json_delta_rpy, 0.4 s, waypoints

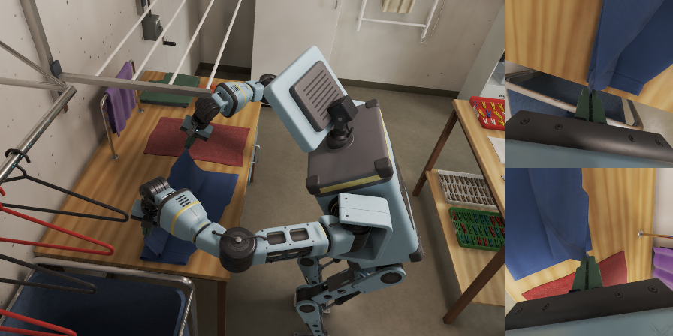R 658 -176 969, 39 0 -92, 92 -1 39, 2. L 700 223 921, 23 1 -97, -97 -1 -23, 3. Base. Camera 321 992 1994, 5 -73 -69, -99 -12 6

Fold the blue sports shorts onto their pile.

{"right": {"position": {"x": 21.4, "y": -0.5, "z": 3.7}, "rotation": {"roll": 0.2, "pitch": -1.9, "yaw": 0.0}, "grip": 0.01}, "left": {"position": {"x": 25.2, "y": 1.4, "z": 2.6}, "rotation": {"roll": 0.3, "pitch": -1.4, "yaw": 0.0}, "grip": 0.00}, "base": {"forward": 0.4, "left": 0.0, "turn_left": 0.0}}
